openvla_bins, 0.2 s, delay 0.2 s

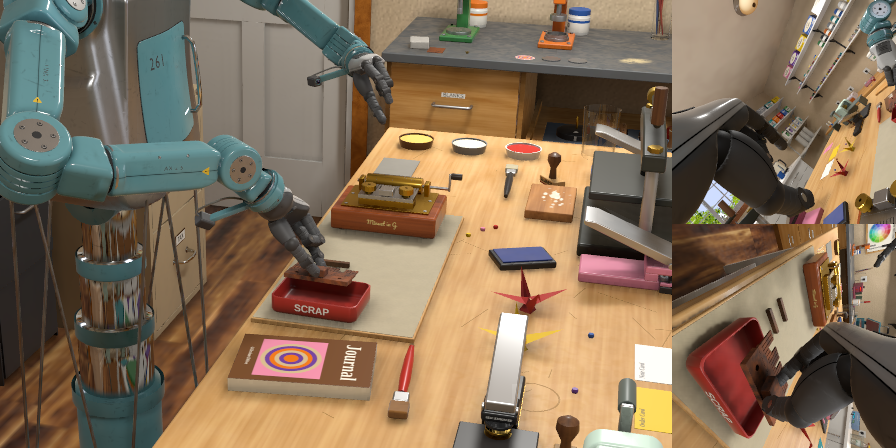R -29 61 1685, 51 86 8, 29 -26 92, 8, tips 16 30 124, 16 62 126, 7 45 63. L 87 -211 2027, 36 87 -34, -14 41 90, 35, tips 15 -12 124, 15 -82 125, 6 -43 74. Base. Camera 755, 2 -93 -36

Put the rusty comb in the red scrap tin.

128 128 128 128 128 128 0 128 128 128 128 128 128 128 128 128 128 128 128 128 128 128 94 128 128 128 128 128 128 128 128 128 128 128 128
